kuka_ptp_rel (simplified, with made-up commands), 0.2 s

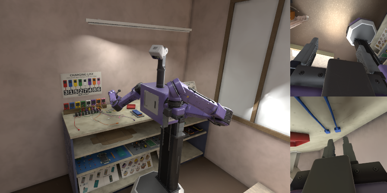R joints 43 27 -83 79 116 -73 -107, 24 -809 50, -67 -38 -64, 49 -87 0, 23. L joints 70 105 144 116 37 165 124, 308 463 349, 0 0 -100, 0 -100 0, 94. Torso joints 753. Base. Camera 827 1034 753, -50 -81 -30, -85 52 4

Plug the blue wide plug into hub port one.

R: PTP_REL {A1 -1.57, A2 1.32, A3 1.66, A4 -2.84, A5 -0.24, A6 1.59, A7 0.81}
R: GRIP(22.0)
L: PTP_REL {A1 -0.06, A2 0.00, A3 0.12, A4 0.06, A5 -0.02, A6 0.08, A7 0.01}
